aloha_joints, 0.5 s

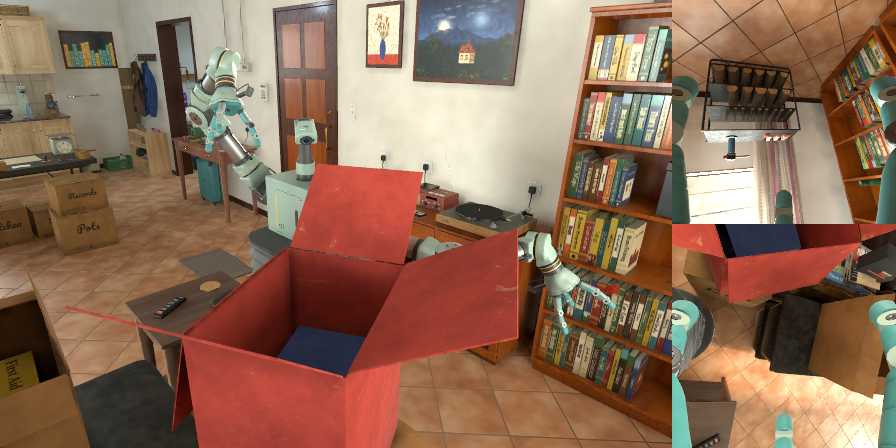R joints 146 15 -76 79 -84 110 -119, 330 60 1451, 28 45 -85, 95 -27 17, 142, tips 0 -82 147, 71 41 147, -71 41 147. L joints 142 101 31 66 107 80 36, -349 820 964, -27 55 -79, -74 -65 -20, 142, tips 0 82 147, 71 -41 147, -71 -41 146. Torso joints 367. Camera 927 1199 1672, -61 -70 -35, -75 66 -1
[2.471, 1.763, 0.541, 1.148, 1.861, 1.403, 0.621, 1.00, 0.000, 0.082, 0.147, 0.071, -0.041, 0.147, -0.071, -0.041, 0.146, 2.552, 0.254, -1.328, 1.377, -1.474, 1.913, -2.074, 1.00, 0.000, -0.082, 0.147, 0.071, 0.041, 0.147, -0.071, 0.041, 0.147, 0.367]

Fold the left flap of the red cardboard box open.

done
